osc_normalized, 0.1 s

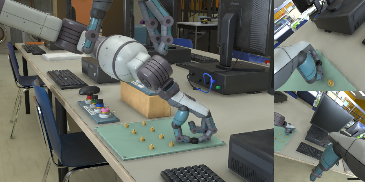R 585 -420 342, 0 0 -100, 100 0 0, 119, tips 21 -14 152, 30 130 154, 6 130 155. L 856 -96 -2, 4 0 -100, -99 10 -4, 10, tips 24 -36 132, 26 -78 134, 9 -53 89. Base. Camera 459 -1159 428, 19 95 -23, 98 -20 1

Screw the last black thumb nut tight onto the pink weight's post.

[0.000, 0.000, 0.000, 0.000, 0.000, 0.000, -1.00, 0.000, 0.000, 0.000, 0.000, 0.000, 0.000, 0.000, 0.000, 0.000, 0.000, 0.000, 0.013, 0.000, 0.000, 0.000, 0.91, -0.002, -0.006, 0.005, 0.000, 0.000, 0.000, 0.000, 0.000, 0.000, 0.000, 0.000, 0.000]
